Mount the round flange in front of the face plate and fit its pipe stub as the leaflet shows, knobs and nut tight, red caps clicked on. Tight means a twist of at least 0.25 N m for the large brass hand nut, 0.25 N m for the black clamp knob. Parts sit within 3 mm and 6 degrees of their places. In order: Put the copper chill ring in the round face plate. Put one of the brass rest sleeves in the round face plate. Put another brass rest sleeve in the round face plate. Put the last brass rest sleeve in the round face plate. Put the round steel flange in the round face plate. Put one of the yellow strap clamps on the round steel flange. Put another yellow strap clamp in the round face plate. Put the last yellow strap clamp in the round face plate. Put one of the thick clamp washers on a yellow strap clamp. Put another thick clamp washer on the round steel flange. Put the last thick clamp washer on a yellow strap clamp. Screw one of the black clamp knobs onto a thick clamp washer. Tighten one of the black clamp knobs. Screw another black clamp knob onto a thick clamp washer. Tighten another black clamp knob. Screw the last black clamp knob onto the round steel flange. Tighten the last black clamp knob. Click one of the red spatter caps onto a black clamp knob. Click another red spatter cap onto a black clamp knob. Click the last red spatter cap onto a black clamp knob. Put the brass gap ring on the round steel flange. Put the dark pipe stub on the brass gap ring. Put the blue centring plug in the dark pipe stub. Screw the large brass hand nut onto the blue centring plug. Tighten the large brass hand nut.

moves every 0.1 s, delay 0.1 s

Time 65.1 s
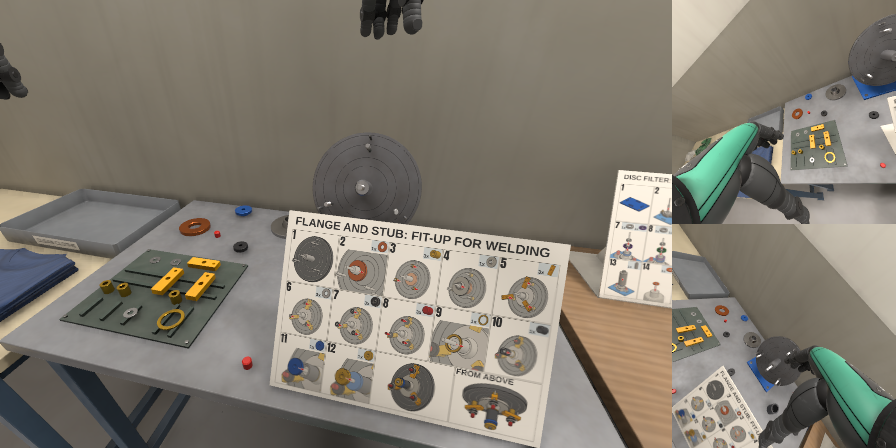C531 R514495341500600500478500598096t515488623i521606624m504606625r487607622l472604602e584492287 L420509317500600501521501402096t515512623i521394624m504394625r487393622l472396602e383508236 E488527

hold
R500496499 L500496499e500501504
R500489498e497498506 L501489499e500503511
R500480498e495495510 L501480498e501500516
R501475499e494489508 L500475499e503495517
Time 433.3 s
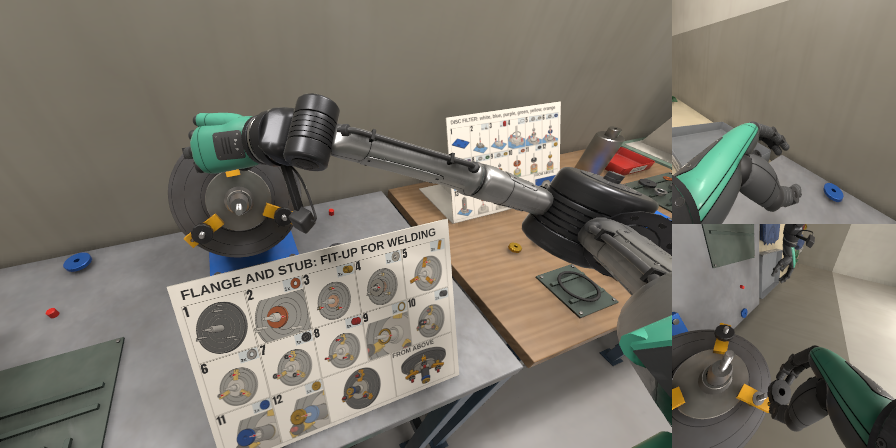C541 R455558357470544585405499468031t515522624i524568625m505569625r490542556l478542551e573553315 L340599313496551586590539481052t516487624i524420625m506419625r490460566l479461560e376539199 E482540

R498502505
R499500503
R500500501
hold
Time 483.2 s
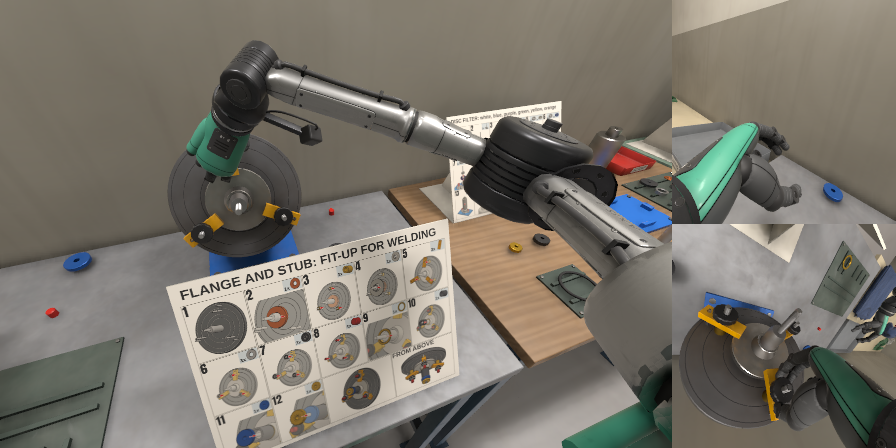C541 R454566372472544585452571448030t510525624i526569625m505572625r490543556l478542551e554541319 L341598316498551586590539479052t516487624i524420625m506419625r490460566l479461560e375539201 E483540

E578500
Rt520535486i495481494 E595500
E590500
E564500
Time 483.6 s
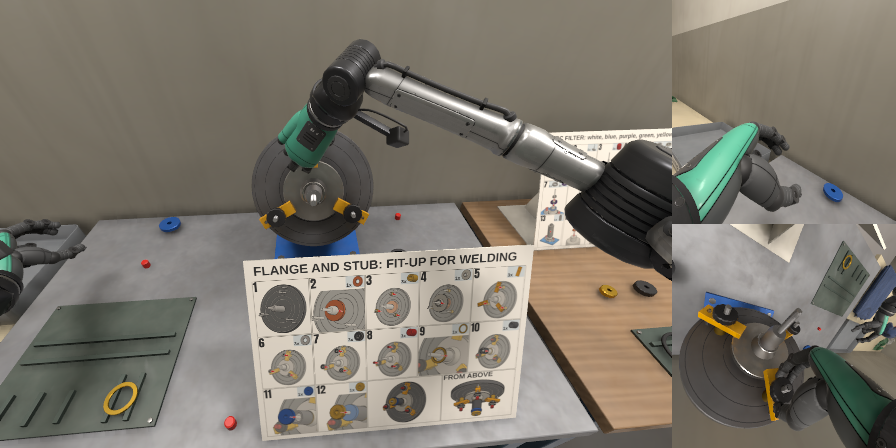C541 R505566379502544590437571467030t510525624i526569625m505572625r490543556l478542551e581541296 L380598364527551582578539450052t516487624i524420625m506419625r490460566l479461560e373539244 E502540

hold
hold
hold
hold
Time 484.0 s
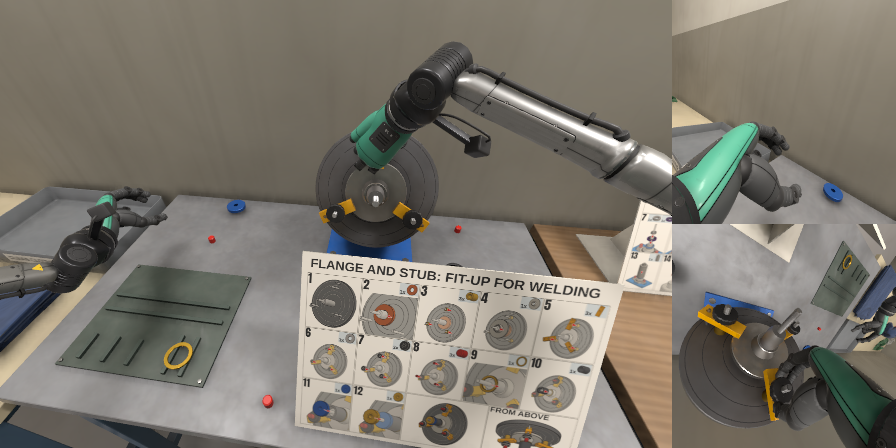C541 R523566377513544589434571475030t511525624i526569625m505572625r490543556l478542551e589541286 L397598378536551578571539441052t516487624i524420625m506419625r490460566l479461560e376539260 E509540

hold
Rt519535485i494480493
Rt516530489i495482494m500482493 Lt499498500i500502500m500501500
Rt508513497i498493498m500492498 Lt499495500i500505500m500507500
Rt500499500i501500500m500501500 Lt500495500i500505500m500510500
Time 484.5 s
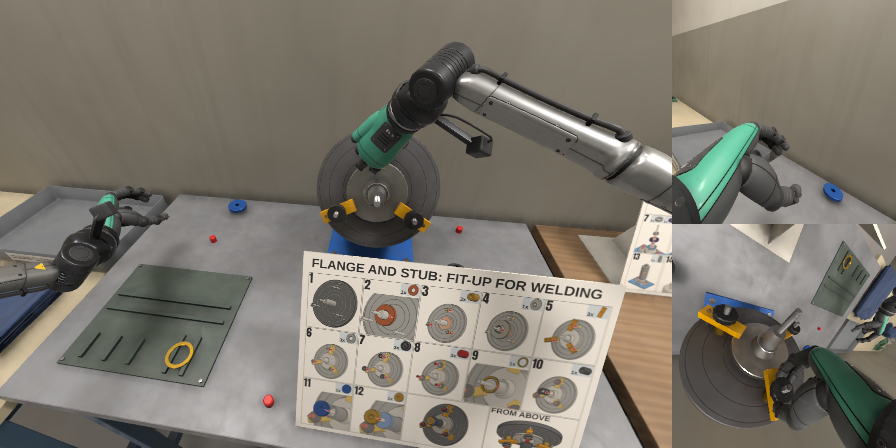C541 R523566377513544589434571475030t511525624i525569625m505572625r490543556l478542551e589541286 L397598378536551578571539441050t515486624i524421625m506420625r490460566l479461560e376539260 E509540

Ri500501500 Lt500496500i500505500m500504500
Rt501498500i500501500m500501500 Lt500496500i500505500m500503500
Rt501498500i499501500m500502500 Li500504500
Rt500495500i499503500m500504500r500500501 Lt500500501i500501500m500499500
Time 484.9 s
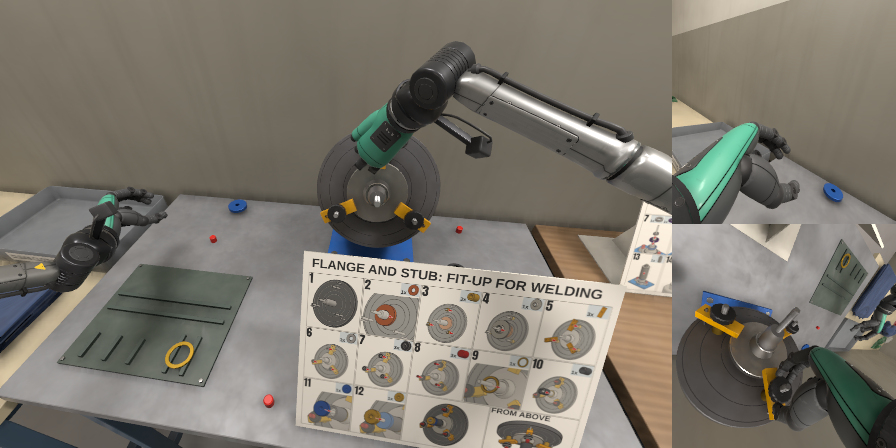C541 R523565377513543589433570476035t511523624i527572626m505574626r490543556l478542551e589541286 L397598378536551578571539441038t515480624i524428625m506428625r490460566l479461560e376539260 E509540

Rt502490500i499509500m500509500r500497503l500498504 Lt500494499i500503499m500503499r500500499l500500499
Ri498509500m501507500r500498506l500499503 Lt500499500i500501500m500501500r499500500l500501500
Rt503495501i498504500m501503500r500499504l501498504 Lt500495499i500502500r500500499
R501500499m501499500r500500503l501498503 Lt501489498i500505499m500504499r500499498l500500498
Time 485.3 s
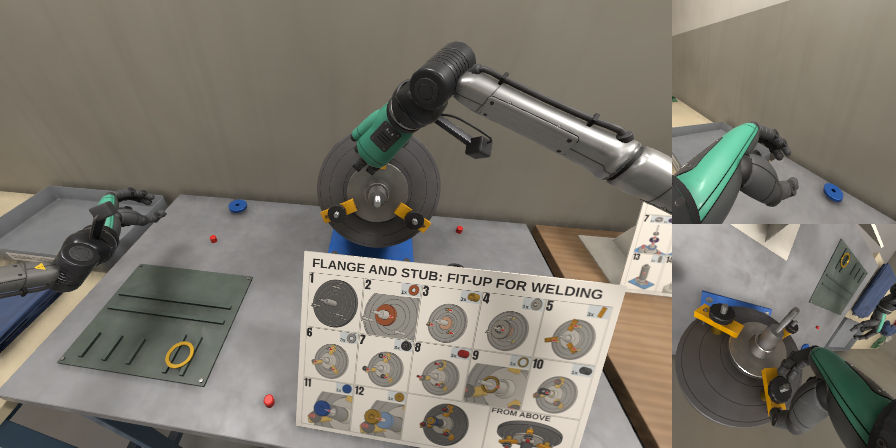C541 R523565377513543589433570476053t513514624i525581626m505582626r490540561l478540554e589541286 L397598378536551578571539441033t515477624i524430625m506429625r490460566l479461559e376539260 E509540

R499495490500501501500r500500502l501499503 L500500496501497497500t500501500i500499500m500500501r500500501l500499500
R498490478499503502500r500500502 L500500492502494493500m500499501r500500501l500500501
R502489474498507506500r500500502l500500502 L500503487503490490500
R508492478496510510500r500500502 L500506485504488488500
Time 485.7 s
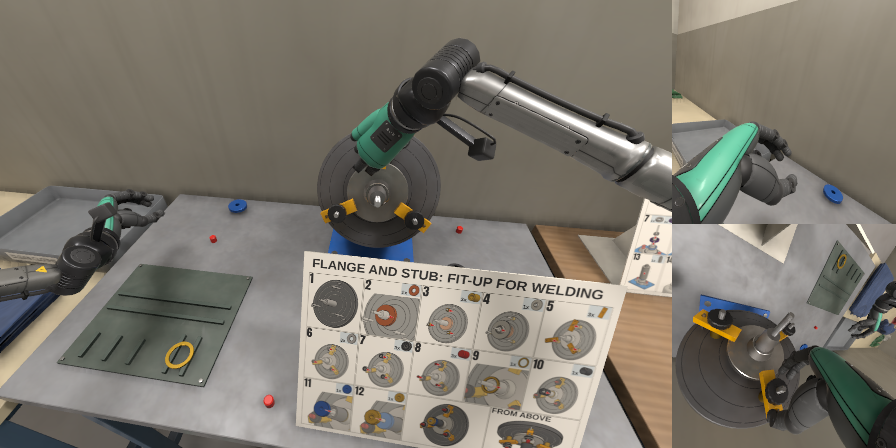C541 R523564373514544589431569477053t514513625i524580626m506581626r490540563l479539558e591541284 L397599376535548580575536445030t515475624i524430625m506430625r490460566l479461559e376539259 E509540

R515498485495513512500r500500502 L500508484504487487500
R519501490495514513500l500501501 L500508485505486487500
R522503494495514513500 L501509485505486486500
R524503495495513512500 L501509485504487486500
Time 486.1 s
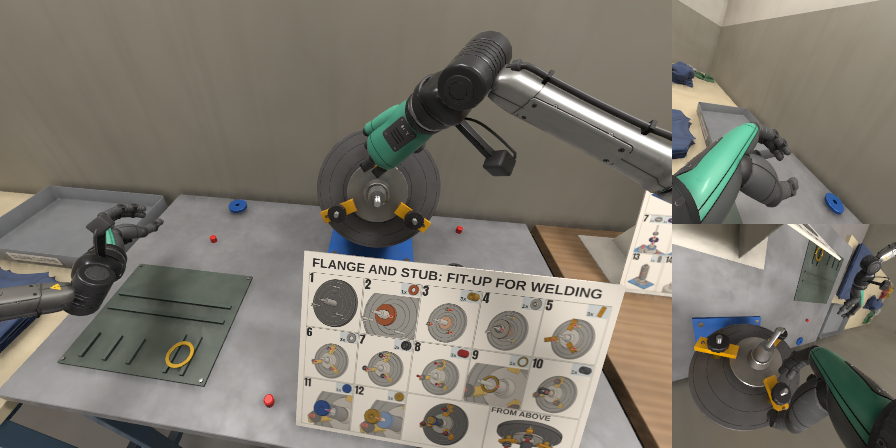C541 R529563365522553582416553488053t514513625i524580626m506581626r490540566l479539559e599544279 L397601370526535590591522465033t515477624i524429625m506429625r490460566l478461560e377540261 E509540

R525505496495513512500 L500509484504487487500
R526505496495514512500 L501509484504486487500
R527506497495514513500 L501509484504486487500
R527506498496513513500e516503483 L502509485504486487500
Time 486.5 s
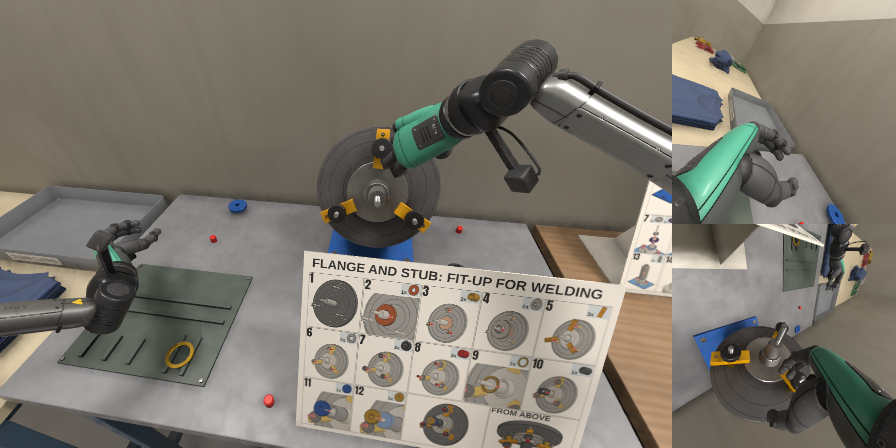C541 R540565363527563573407537502053t514513625i524580626m506581626r490540566l479539560e606547273 L397605363514526596599505484033t515477624i524429625m506429625r490460566l478461560e378541265 E509540

R527507499496513512500 L503508485504486487500e504506508
R526506498495514512500 L505508485503486487500
R525507497495514512500 L506508483501486487500
R524505497496514512500 L508506484501486487500
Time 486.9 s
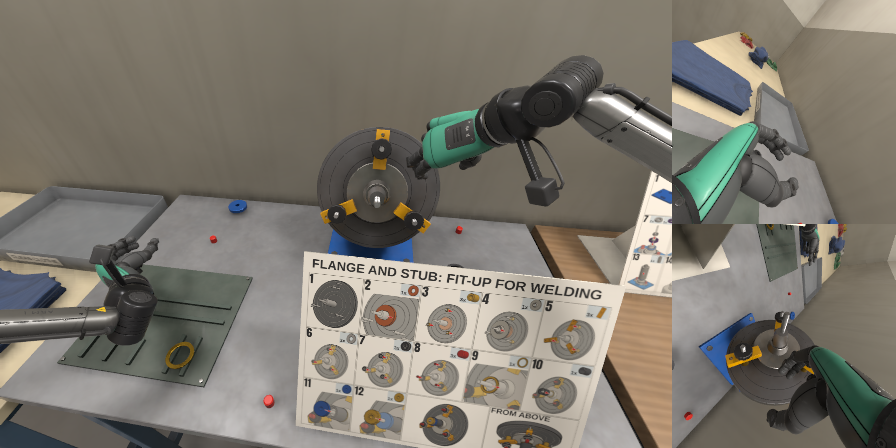C541 R551568362528573562404521520053t514513625i524580626m506581626r490540566l479539560e611548266 L397609357499520598599486504033t515477624i524429625m506429625r490460566l478461560e380544268 E509540

R523506496495513512500 L509506484500486487500
R522505495495514512500 L510506484499486487500
R521505495495514512500 L512506484498486487500
R520505495496514512500 L513505484498485487500
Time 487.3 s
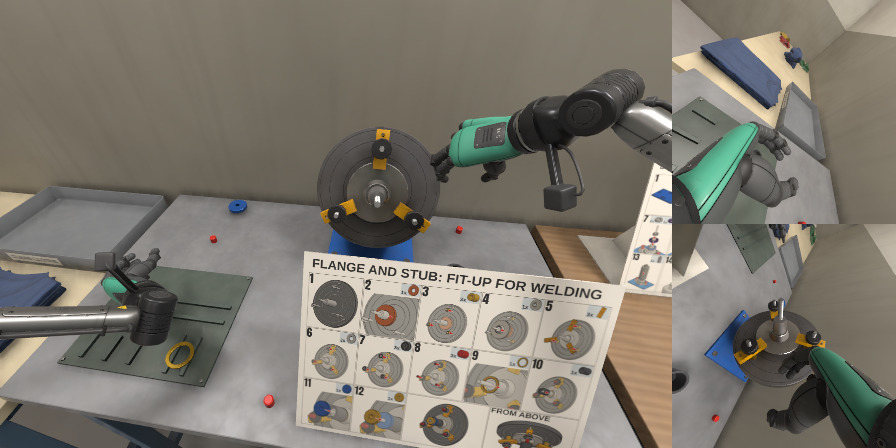C541 R559571360527580553407508536053t514513625i524580626m506581626r490540566l479539560e615550262 L400611350485521597593470521033t515477624i524429625m506429625r490460566l478461560e381545271 E509540

R519505495495514512500 L515504484497485487500
R519505494495514512500 L515504484496486487500
R518505493495514512500 L516504485496486487500
R517505493495514511500 L517504485496486488500e507499512
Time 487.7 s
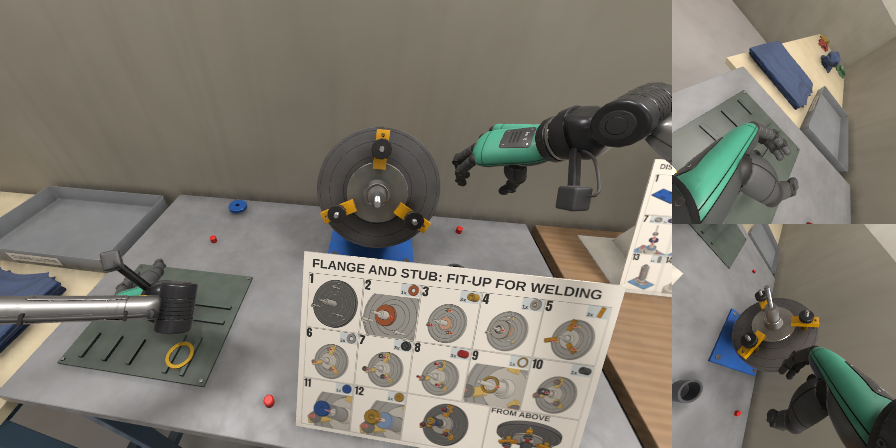C541 R568574357521589541418494556053t514513625i524580626m506581626r490540566l479539560e619551254 L406614342469531590577453543033t515477624i524429625m506429625r490460566l478461560e384546275 E509540

R516504493495514511500 L518503484495486488500e507498512
R516505492495514512500 L518502485495486487500
R516505492495514512500 L519502485494486487500
R516504492495514512500 L520502485494487487500
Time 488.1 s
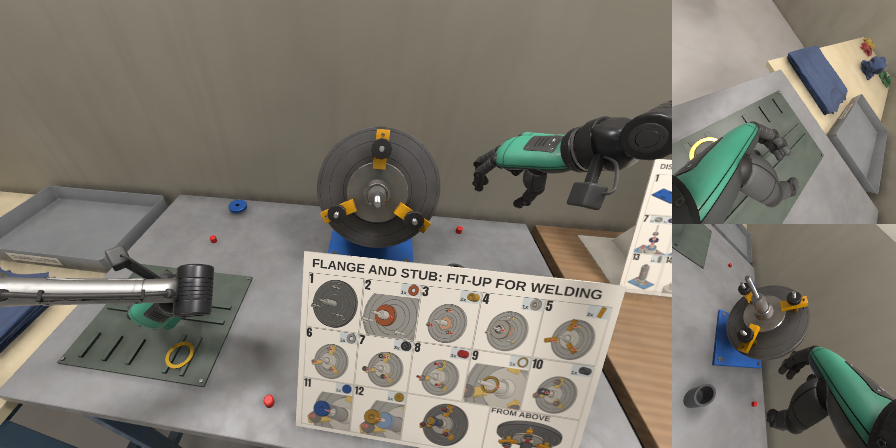C541 R575576354513594530433486573053t514513625i524580626m506581626r490540566l479539560e622551248 L413616335458543580557444560033t515477624i524429625m506429625r490460566l478461560e386545279 E509540

R517505492495514511500 L520502484494487487500
R518505491495514511500 L520502485494487487500
R517504492496513511500 L521501485493486487500
R516504492496512511500 L522501485493486487500
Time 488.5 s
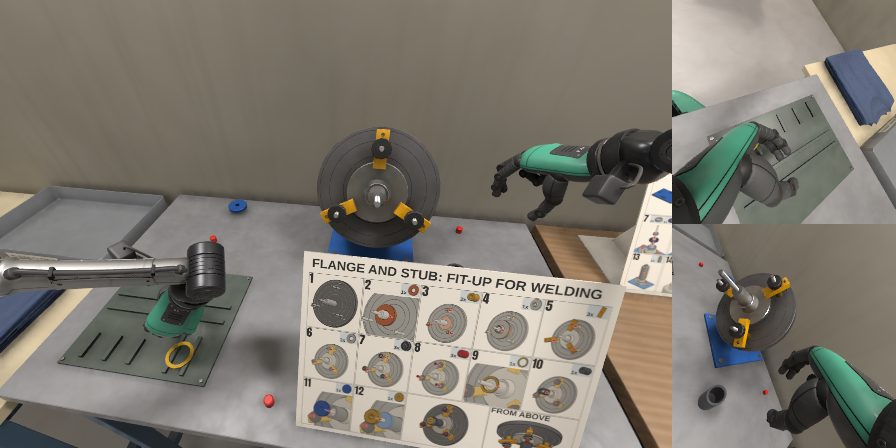C541 R582578350502598522452482586053t514513625i524580626m506581626r490540566l479539560e624550242 L422617328454558567533442574033t515477624i524429625m506429625r490460566l478461560e388546282 E509540

R515504493496510509500 L522501486493487487500
R513503494497507506500 L522502486493487487500
R507501497499504503500 L522502486493487487500
R503500499 L522501485494487487500
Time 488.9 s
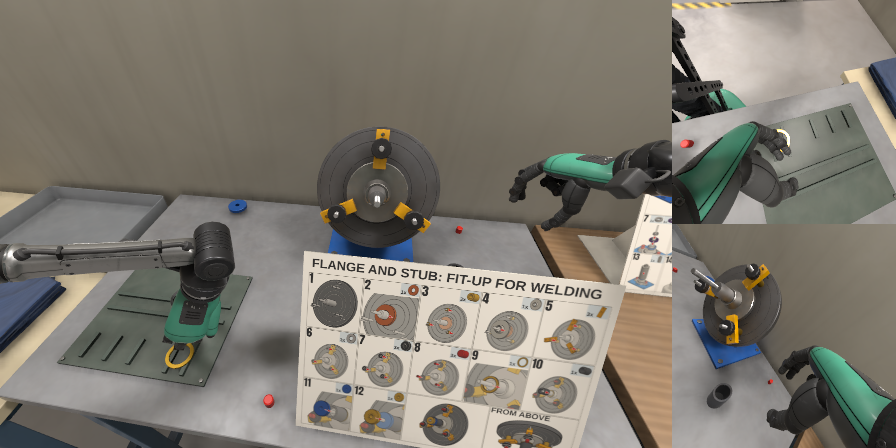C541 R587579347494598518466481592053t514513625i524580626m506581626r490540566l479539560e625548237 L431618321454573551507446584033t515477624i524429625m506429625r490460566l478461560e389546283 E509540

R500500500 L522501485494487487500
L522502486493487487500
L522502486493487487500
L521502485494486487500
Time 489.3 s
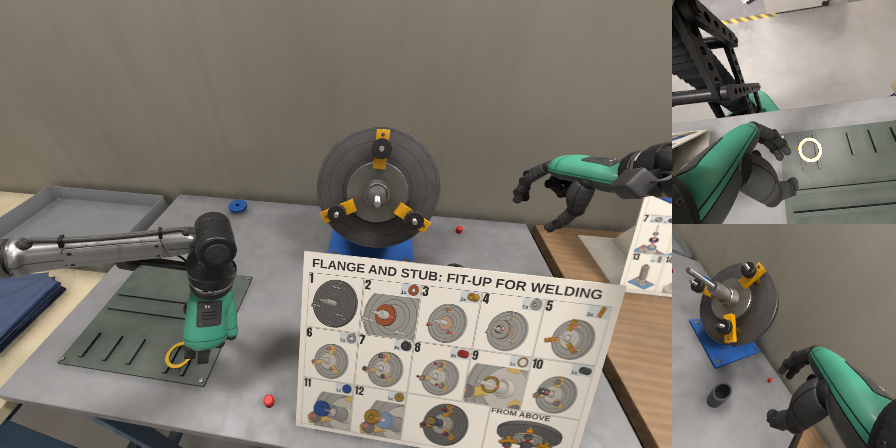C541 R587580347493598518467481592053t514513625i524580626m506581626r490540566l479539560e626548237 L441620314461585535481455588033t515477624i524429625m506429625r490460566l478461560e389547283 E509540

L521503485494486488500
L521503485494486488500
L522504485494486487500
L521504485495486487500
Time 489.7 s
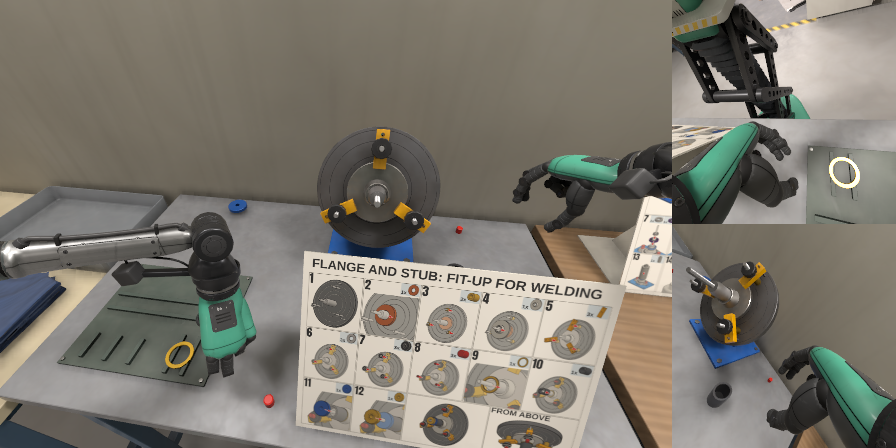C541 R587580347493598518466481592053t514513625i524580626m506581626r490540566l479539560e625548237 L451621307471594520457468585033t515477624i524429625m506429625r490460566l478461560e387548281 E509540

L521505484495486487500
L521505484495486487500
L521506484494486488500
L520508485495486488500
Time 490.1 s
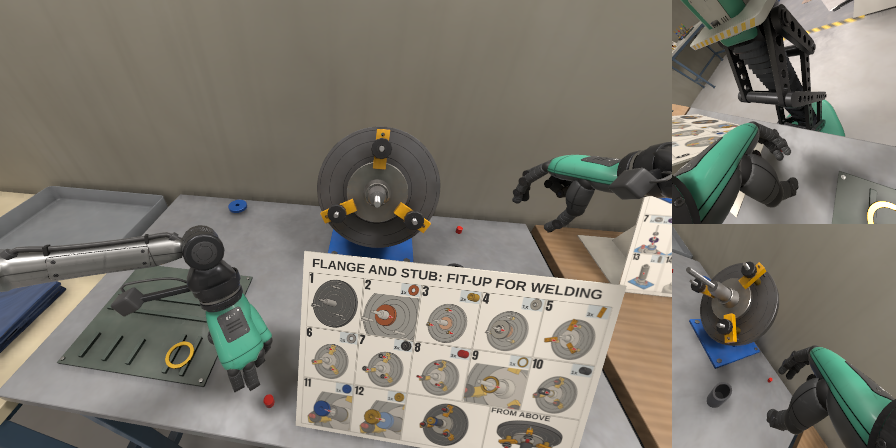C541 R587580347493598518466481592053t514513625i524580626m506581626r490540566l479539560e625548237 L460623300486599508436484575033t515477624i524429625m506429625r490460566l478461560e385549277 E509540

L518509487496488490500
L514509489497490492500
L508510493498494494500
L504511496499497497500
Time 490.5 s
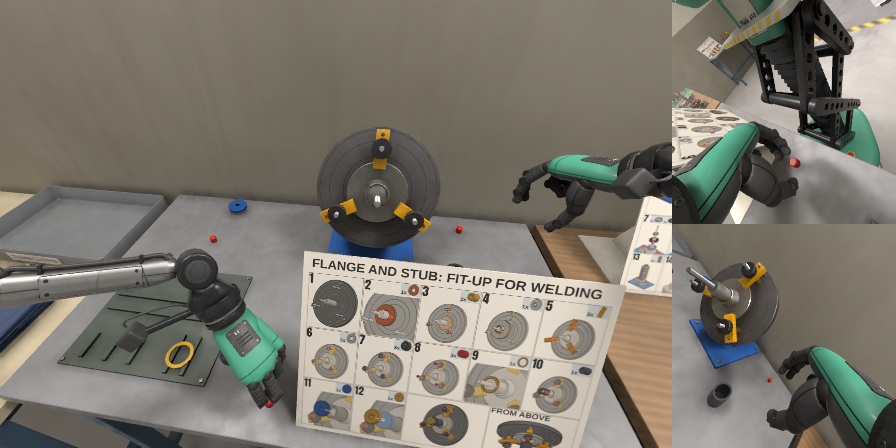C541 R587580347493598518466481592053t514513625i524580626m506581626r490540566l479539560e625548237 L467627295497600502424496565033t515477624i524429625m506429625r490460566l478461560e384550275 E509540

L502508499500498499500
L501504499500499499500
hold
hold
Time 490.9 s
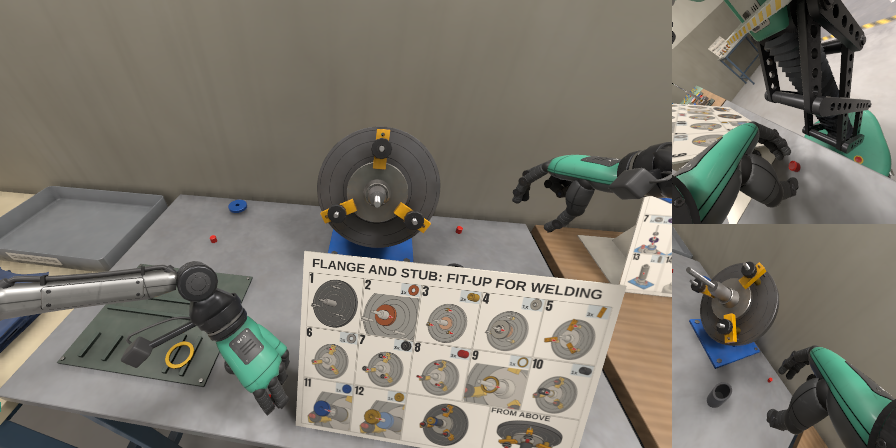C541 R587580347493598518466481592053t514513625i524580626m506581626r490540566l479539560e625548237 L469630294500600501422500563033t515477624i524429625m506429625r490460566l478461560e384551274 E509540

hold
L503504498t500496500i500504500m500505500
L506510496t500495500
L505515496i500504500m500505500
L502516498t500496500i500504500m500505500
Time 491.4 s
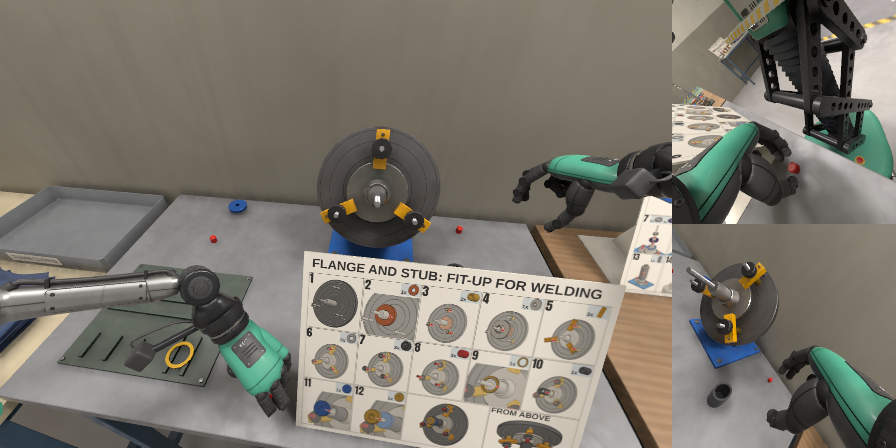C541 R587580347493598518466481592053t514513625i524580626m506581626r490540566l479539560e625548237 L470633293500600501422500563026t515474624i524433625m506434625r490460566l478461560e385554275 E509540

L500512500t500497500i500504500m500505500
L500506500t500497500i500504500m500506500
Lt500497500i500505500m500506500
Lt500497500i500505500m500506500
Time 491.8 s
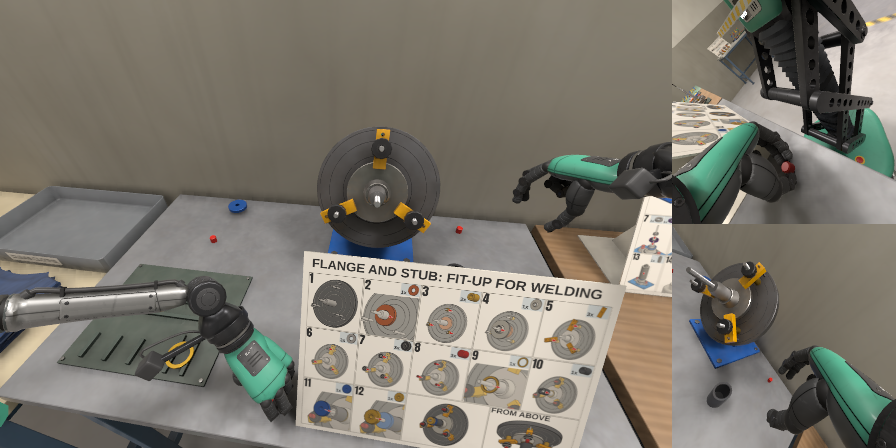C541 R587580347493598518466481592053t514513625i524580626m506581626r490540566l479539560e626548237 L470637293500600501422500563016t515470624i524438625m506440626r490460566l478461560e386555276 E509540

Lt500499500i500505500m500501499
Lt500501500i500505500m500500499
Li500505500
Li500505500
